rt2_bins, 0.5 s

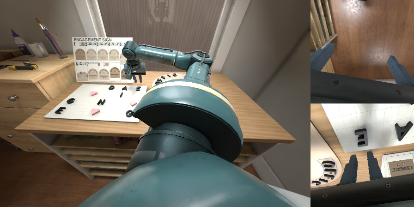R 340 -605 888, 11 -39 -91, 95 32 -2, 21. L 378 175 1136, 0 0 -100, 0 100 0, 110. Base. Head -72 40. Camera 56 -81 1195, 24 -73 -64, -95 -31 0

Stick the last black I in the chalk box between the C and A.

0 174 200 116 131 128 116 206 128 128 128 128 128 128 0 128 128 128 128 128
